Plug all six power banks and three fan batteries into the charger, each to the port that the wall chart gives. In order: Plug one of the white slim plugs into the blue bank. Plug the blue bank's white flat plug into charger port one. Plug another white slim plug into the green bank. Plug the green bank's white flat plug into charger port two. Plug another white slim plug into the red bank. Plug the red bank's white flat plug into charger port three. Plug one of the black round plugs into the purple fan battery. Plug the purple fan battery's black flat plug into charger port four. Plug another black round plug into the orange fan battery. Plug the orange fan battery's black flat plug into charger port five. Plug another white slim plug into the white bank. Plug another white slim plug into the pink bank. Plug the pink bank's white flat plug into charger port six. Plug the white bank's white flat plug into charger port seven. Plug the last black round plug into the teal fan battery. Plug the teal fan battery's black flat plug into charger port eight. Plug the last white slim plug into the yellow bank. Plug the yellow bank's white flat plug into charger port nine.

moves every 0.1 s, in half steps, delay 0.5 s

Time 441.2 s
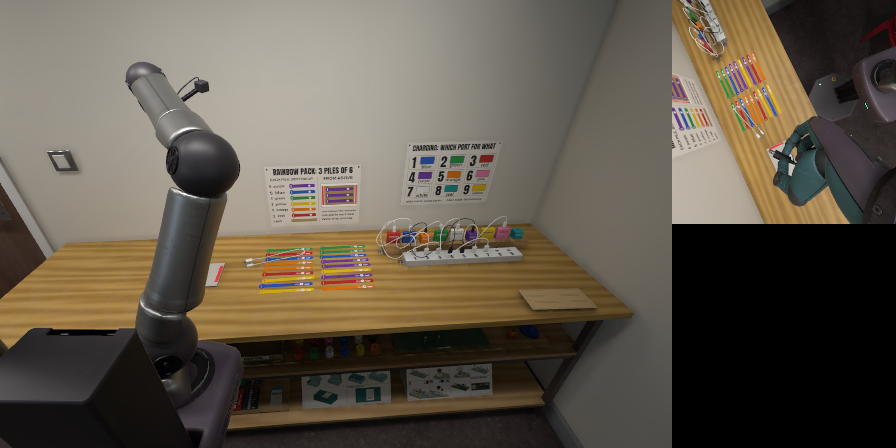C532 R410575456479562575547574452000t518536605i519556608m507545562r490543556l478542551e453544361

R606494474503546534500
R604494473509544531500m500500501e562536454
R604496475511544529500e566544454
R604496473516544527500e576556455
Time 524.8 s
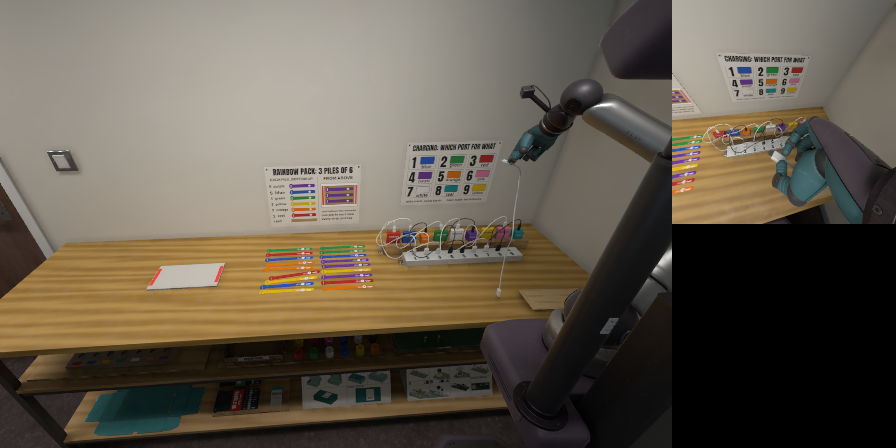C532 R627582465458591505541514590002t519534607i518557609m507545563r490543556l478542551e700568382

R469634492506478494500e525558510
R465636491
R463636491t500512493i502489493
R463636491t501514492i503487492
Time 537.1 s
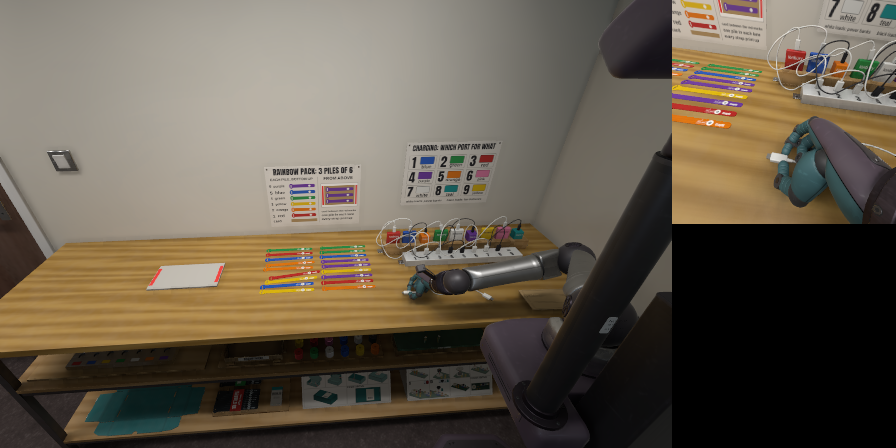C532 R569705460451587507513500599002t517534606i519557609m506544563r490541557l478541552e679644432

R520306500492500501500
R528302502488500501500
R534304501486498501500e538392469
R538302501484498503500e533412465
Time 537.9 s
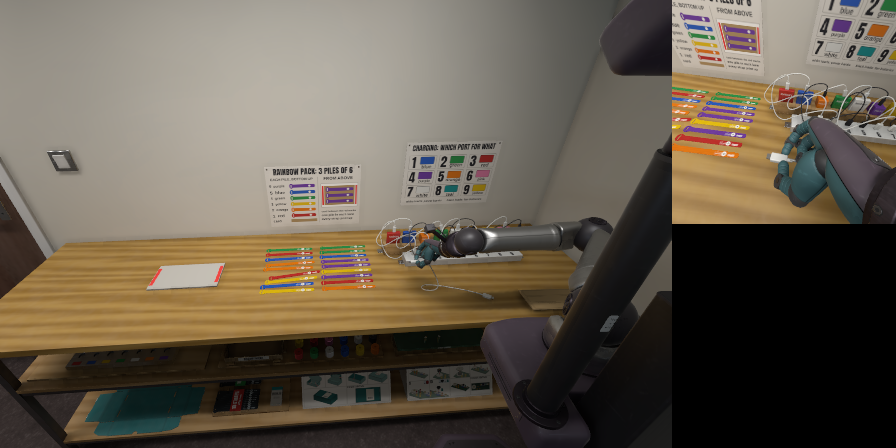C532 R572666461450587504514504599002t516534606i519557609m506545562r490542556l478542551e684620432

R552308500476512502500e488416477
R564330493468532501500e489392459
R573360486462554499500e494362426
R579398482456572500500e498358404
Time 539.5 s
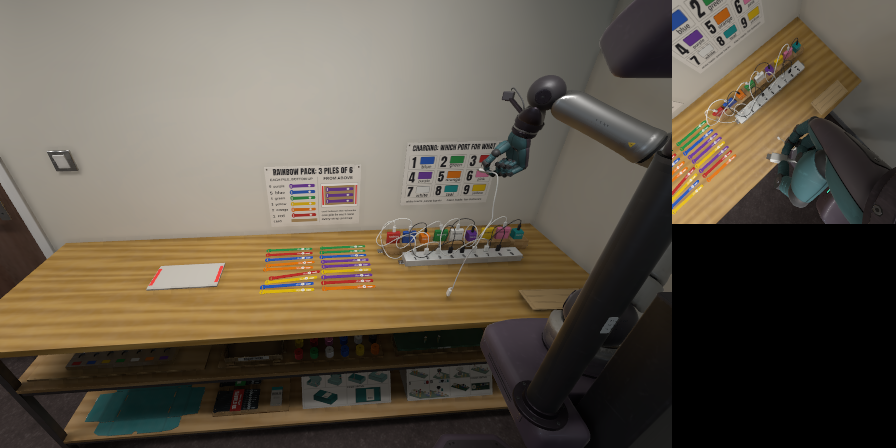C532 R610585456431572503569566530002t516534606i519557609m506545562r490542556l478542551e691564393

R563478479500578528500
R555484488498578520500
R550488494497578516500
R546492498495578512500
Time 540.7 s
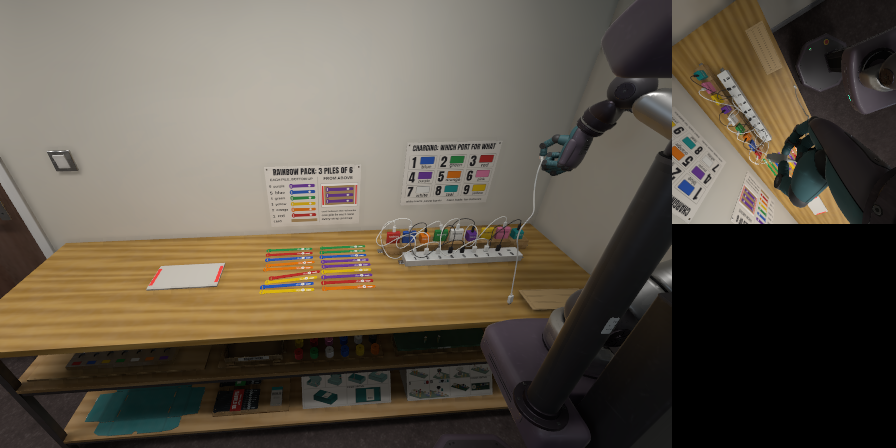C532 R641574452461544581515590459002t516534606i519557609m506545562r490542556l478542551e700564357

R543496511507578509500e470472502
R543496513509580507500e462468503
R541496515509578507500e452462502
R537496513508568505500
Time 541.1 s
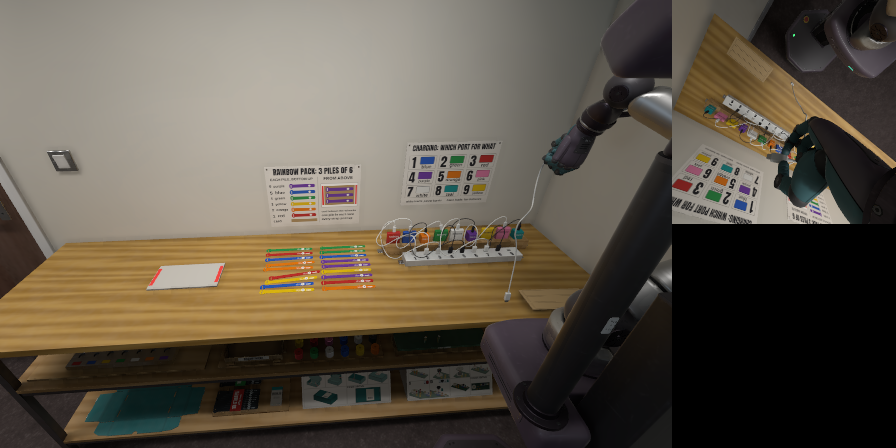C532 R649573454496543590491590457002t516534606i519557609m506545562r490542556l478542551e697561355

R529496510508556503500e460470505
R518496505506536502500
R510498501
hold
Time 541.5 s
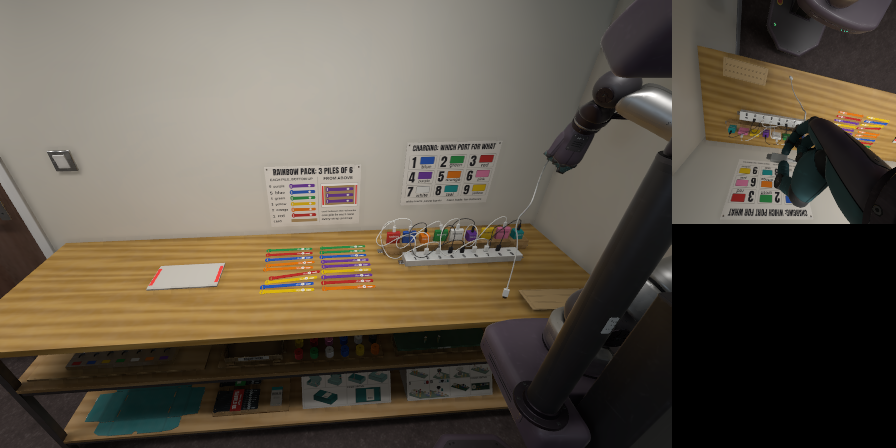C532 R657573456532541585470590468002t516534606i519557609m506545562r490542556l478542551e692556354

hold
hold
hold
hold
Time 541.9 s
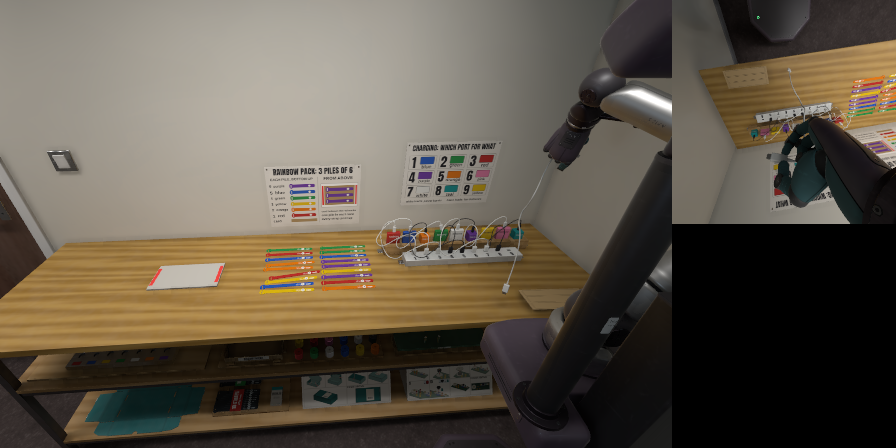C532 R663572457558539572459590484002t516534606i519557609m506545562r490542556l478542551e685551355

hold
hold
hold
R500522504500500502500
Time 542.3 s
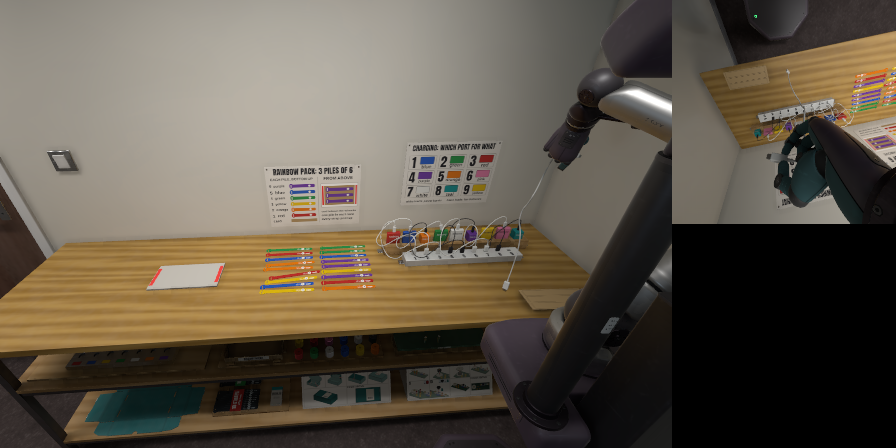C532 R664572457560538570459590486002t516534606i519557609m506545562r490542556l478542551e685551355

R501550510
R502584522
R503608534502498502500
R502620550504498504500e510508523
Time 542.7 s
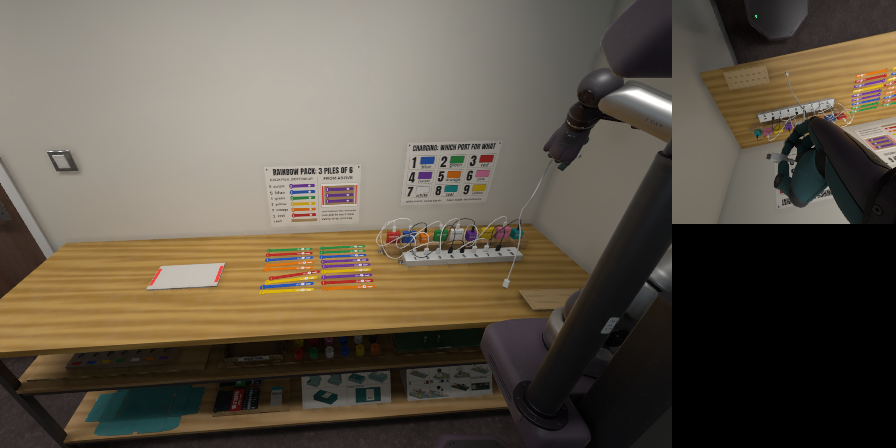C532 R664572457560538570459590486002t516534606i519557609m506545562r490542556l478542551e685551355

R503624562506496506500e507504534
R504620574506496506500e504502548
R504618580507496507500
R505614584505496510500
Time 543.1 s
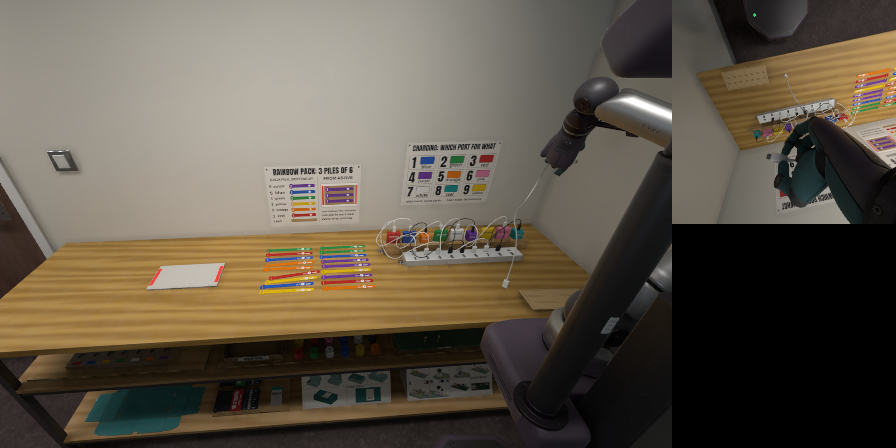C532 R664578459560539570458590486002t516534606i519557609m506545562r490542556l478542551e686552356

R505612588505498510500
R503610590503498512500
R503608592501498514500
R505608592499496518500
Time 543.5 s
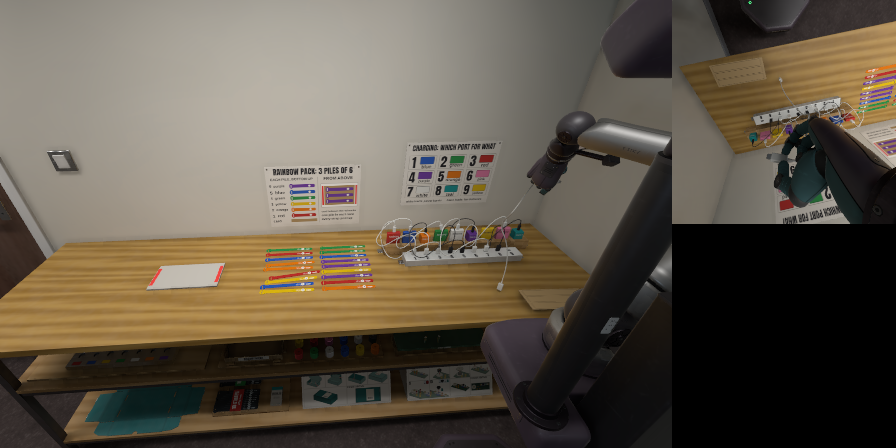C532 R665598468558538572457589488002t516534606i519557609m506545562r490542556l478542551e687552361

R508606594500494522500
R510606594498488528500
R510604594499482536500
R512602595500476546500
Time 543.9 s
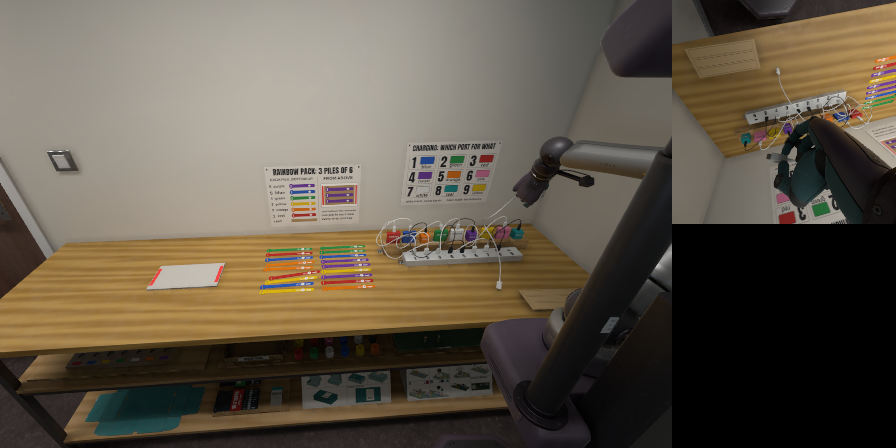C532 R666616482556539573453587489002t516534606i519557609m506545562r490542556l478542551e689555374

R514602595502474556500
R514598597505476564500
R514594595506482570500
R511588591508492572500
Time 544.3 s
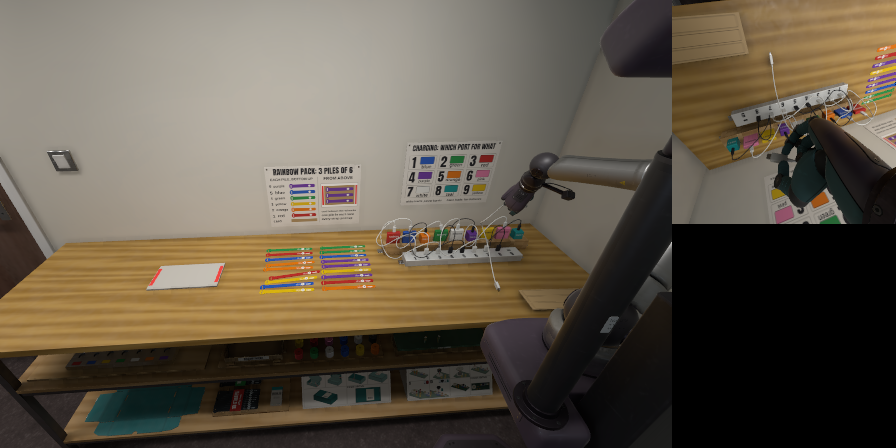C532 R667633498549546574443581488002t516534606i519557609m506545562r490542556l478542551e695566389

R507584588508500572500
R505580582510508571500
R504574578512514569500
R503566566513516559500
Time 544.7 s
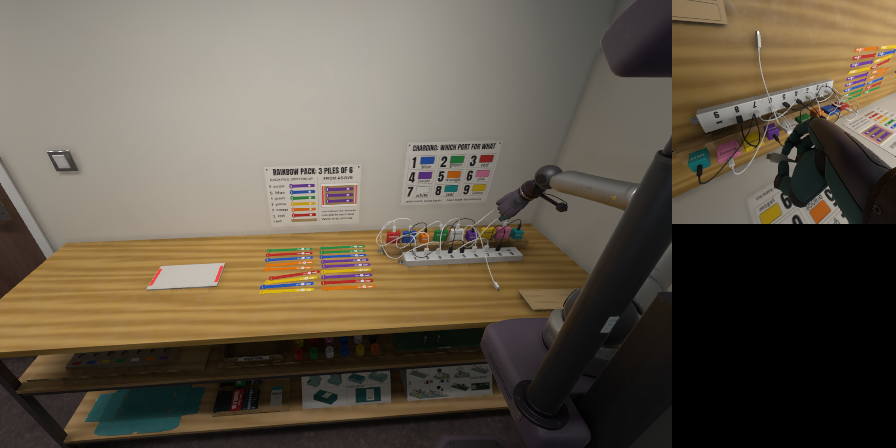C532 R667649513525556579425563479002t516534606i519557609m506545562r490542556l478542551e706591400

R502552552512516547500
R501534532509512531500
hold
hold
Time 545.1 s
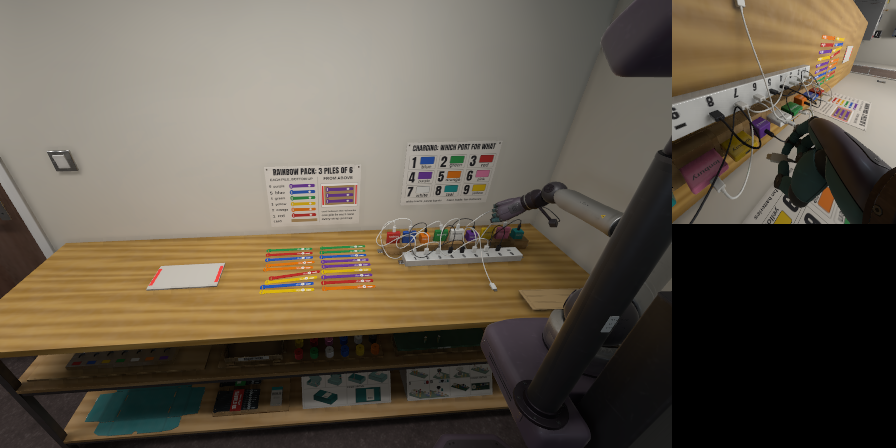C532 R668663528500558581407530478002t516534606i519557609m506545562r490542556l478542551e709621408

hold
hold
hold
hold
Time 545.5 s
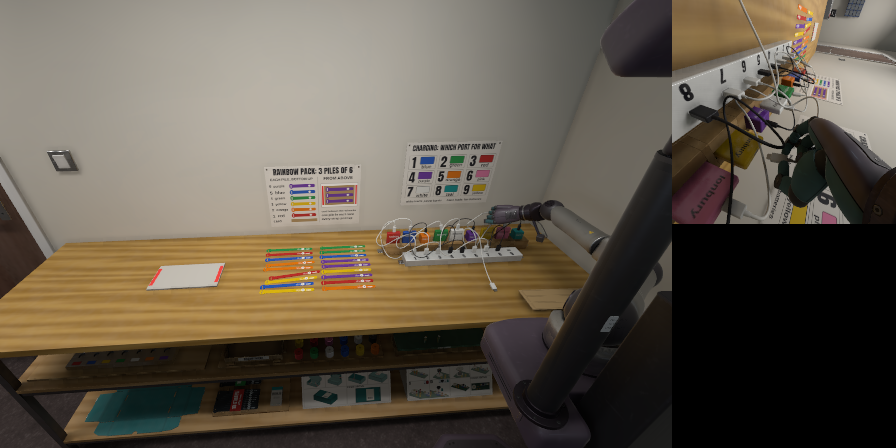C532 R668672538490552585401503487002t516534606i519557609m506545562r490542556l478542551e704639412

hold
hold
hold
R496498502
R497500508
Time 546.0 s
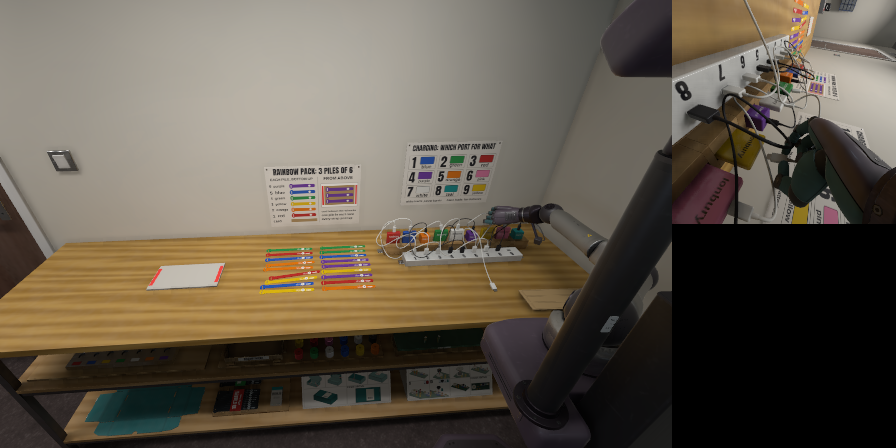C532 R668673539490551586401500489002t516534606i519557609m506545562r490542556l478542551e704641412

R497504510498504506500
R499508508499506512500
R500510502499506512500
R500508496
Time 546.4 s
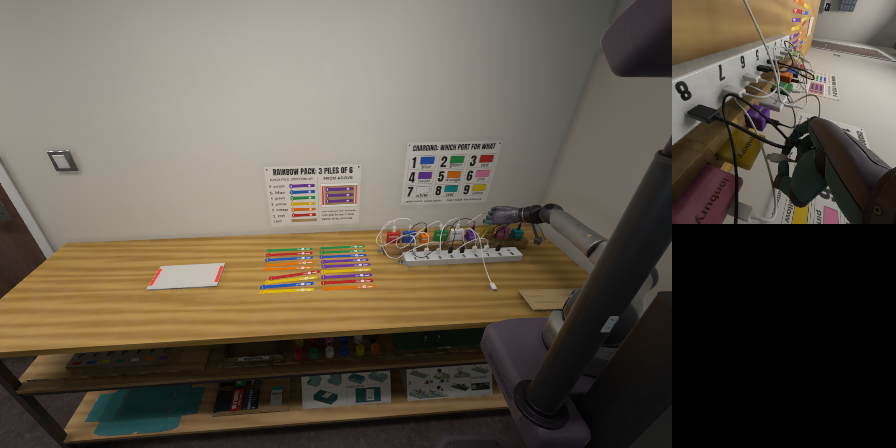C532 R668673539490551586401500489002t516534606i519557609m506545562r490542556l478542551e704641412

R499504488500502504500
R499502484
R501500486
hold
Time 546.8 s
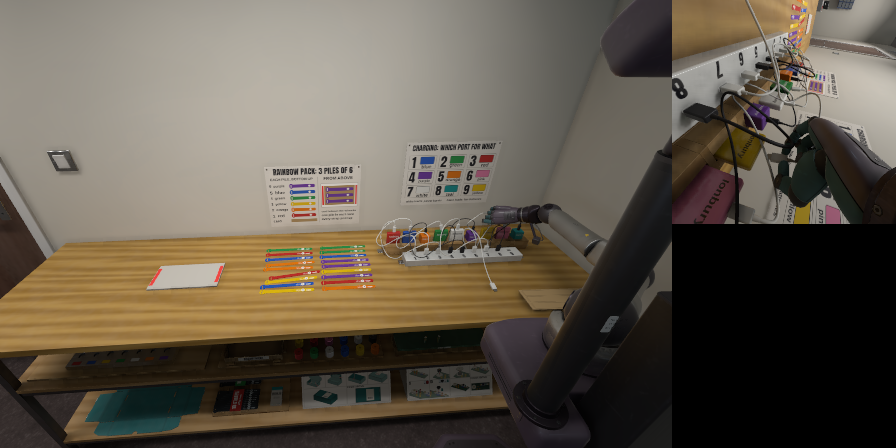C532 R668673540490551585401497490002t516534606i519557609m506545562r490542556l478542551e703642413

hold
hold
hold
hold
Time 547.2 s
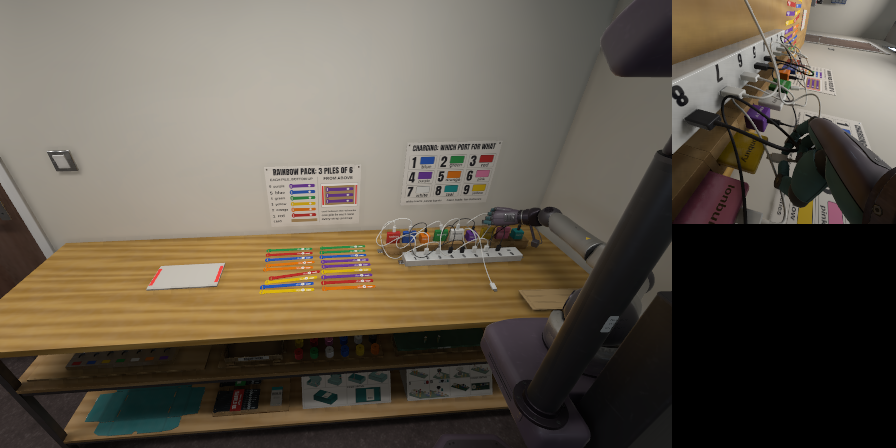C532 R668675539490551586401494492002t516534606i519557609m506545562r490542556l478542551e703644411

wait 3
R500500498
R500502498500500502500
hold
R500502500
R500502500
R500504498
R498504498
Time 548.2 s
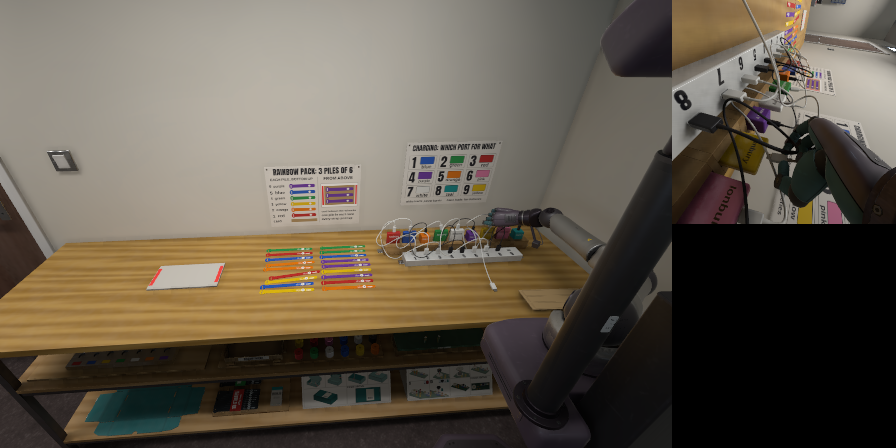C532 R668675538490551586401494492002t516534606i519557609m506545562r490542556l478542551e704644411

R498504498
R498504498
R500506498
R500508496
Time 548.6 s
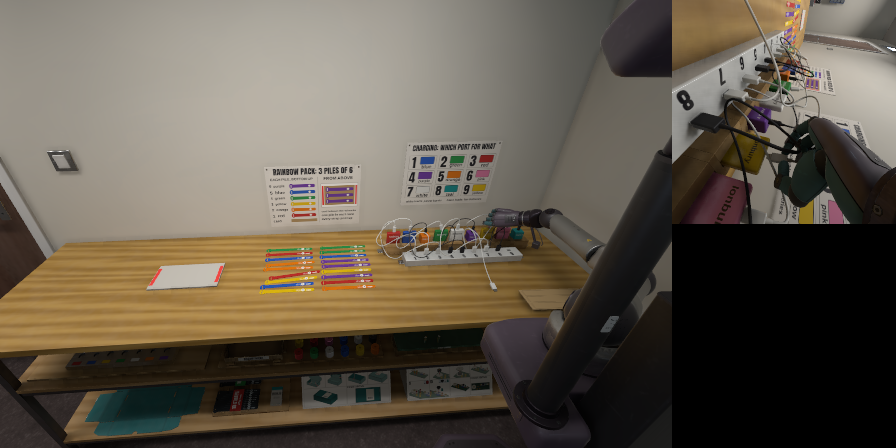C532 R668675539489551586401493492002t516534606i519557609m506545562r490542556l478542551e703645411

hold
hold
hold
hold
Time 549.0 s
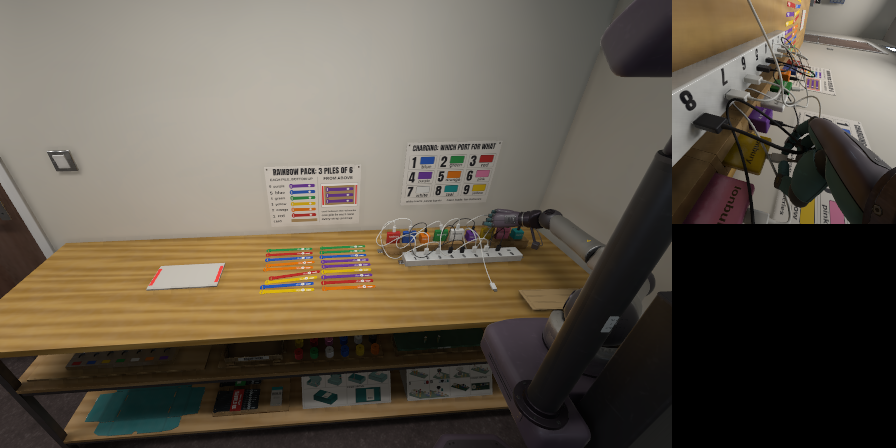C532 R668676539489550586401493492002t516534606i519557609m506545562r490542556l478542551e703646411

R500504498
hold
hold
hold
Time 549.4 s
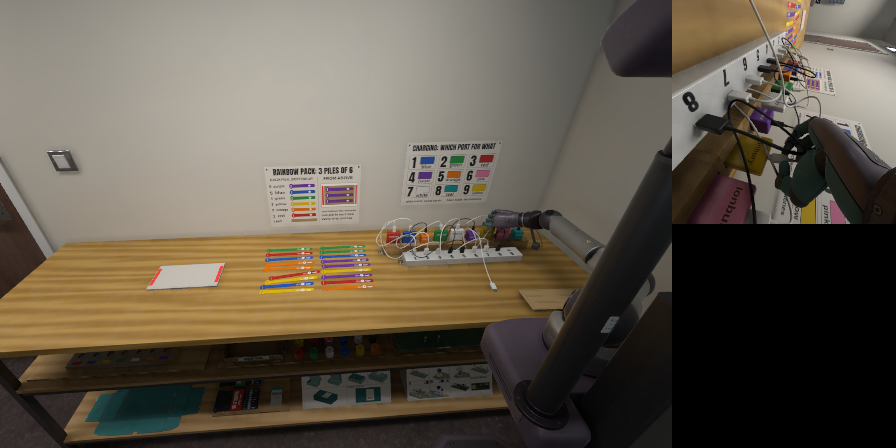C532 R668677538489550586401493492002t515535606i519558609m506545562r490542556l478542551e703646411

hold
hold
hold
hold
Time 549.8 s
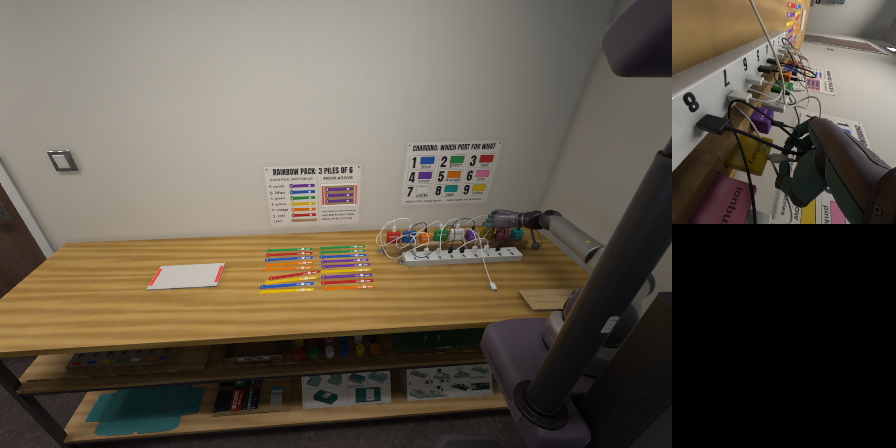C532 R668677538489550586401493492001t515535606i519558609m506545562r490542556l478542551e703646411

hold
hold
hold
hold
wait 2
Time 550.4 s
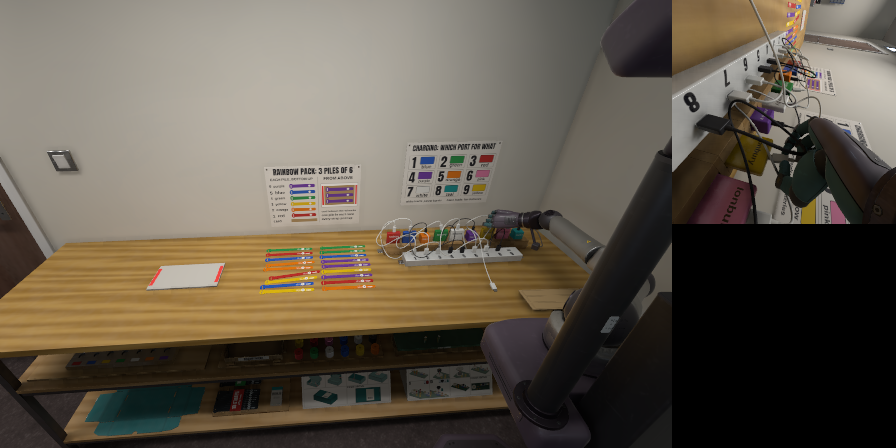C532 R668677538489550586401493492001t515535606i519557609m506545562r490542556l478542551e703646411

hold
R500504498498500506500
R504506500497500518500
R506506500498500528500
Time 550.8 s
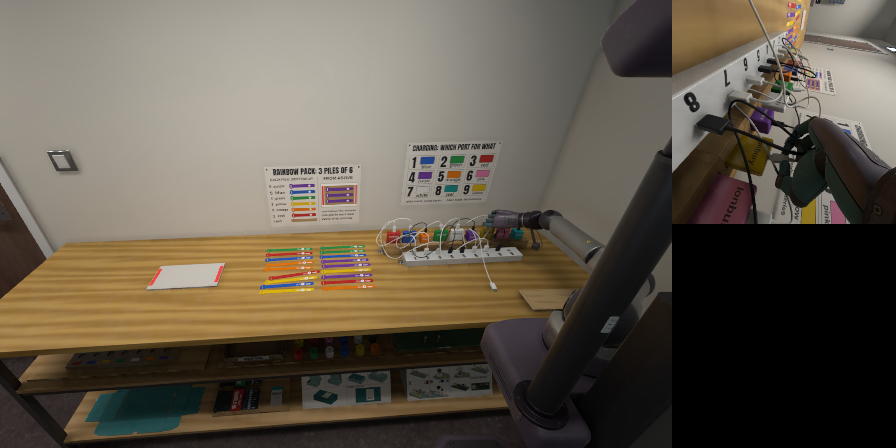C532 R668677538489550586401493492001t515535606i519557609m506545562r490542556l478542551e703646411

R506508500499500532500
R504508500500500520500
R498508498500500496500
R492508497502500472500
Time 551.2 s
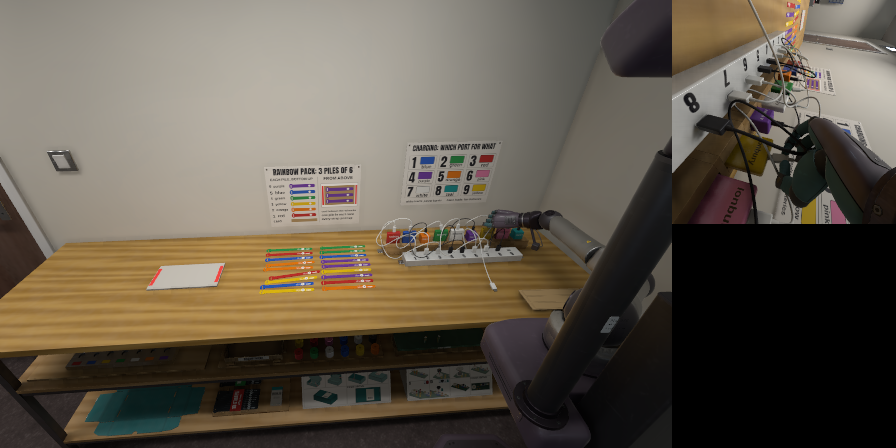C532 R668677538488550586401491492001t515535605i519557608m506545562r490542556l478542551e703646411

R488508497503500458500
R490506497503500458500
R492506499502500470500
R498508498499500492500
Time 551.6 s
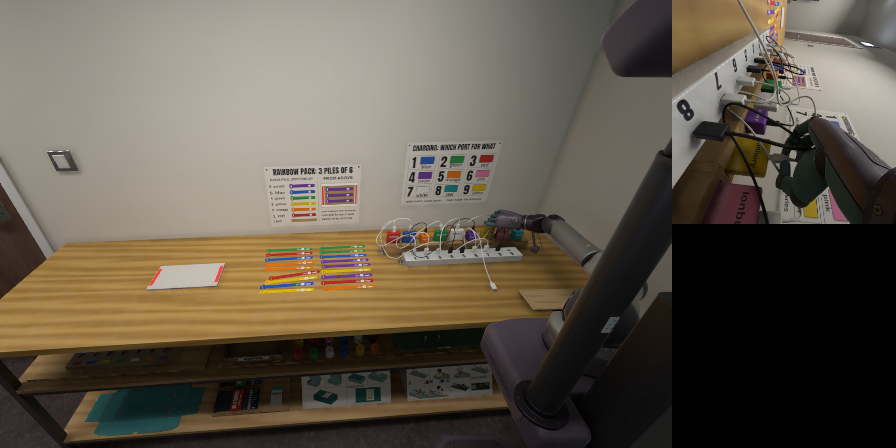C532 R669677538481549585403477492001t515535605i519557608m506545562r490542556l478542551e701651411

R504506500499500516500
R508508499497500534500
R510508499496500544500
R510508499497500540500
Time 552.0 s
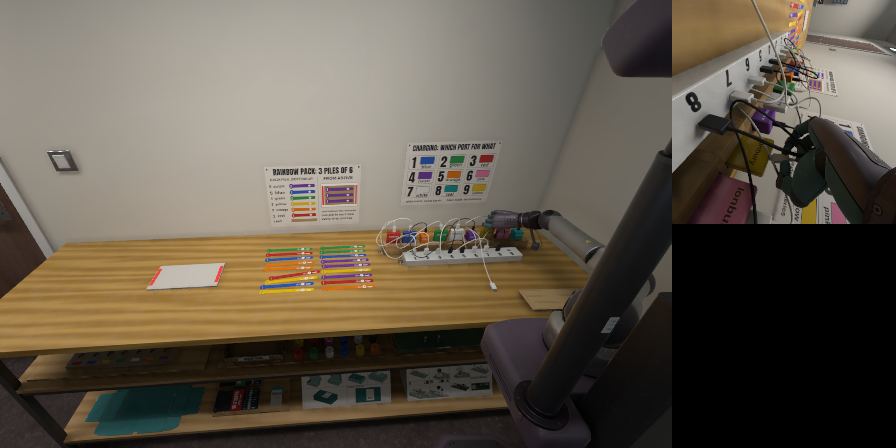C532 R668677538491551586400497492001t514535605i519557609m506545562r490542556l478542551e703646411

R506510500498500528500
R500510498501500508500
R494508498501500484500
R492508499501500468500
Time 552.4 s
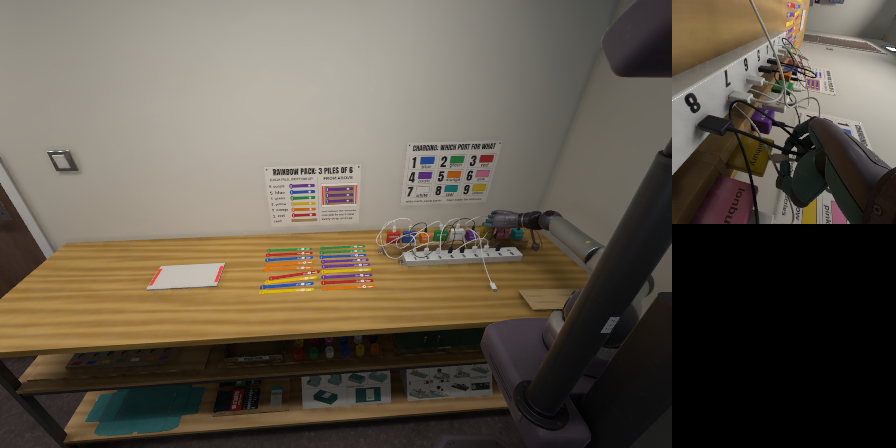C532 R668677538487550585401489492001t514535606i519557609m506545562r490542556l478542551e703646411

R490508499503500458500
R490508497503500462500
R494508496502500474500
R498506498501500492500
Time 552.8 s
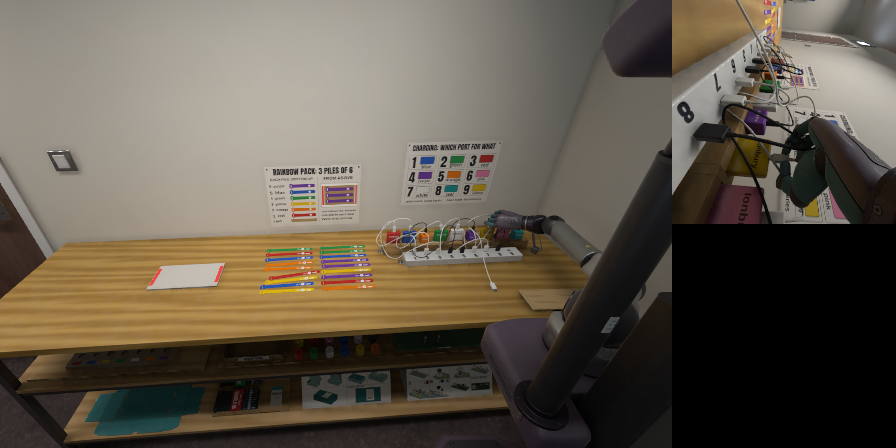C532 R669677538480549585403476492001t514535606i519558609m506545562r490542556l478542551e700651411

R502506498499500510500
R506506500498500520500
R504508500497500514500
hold
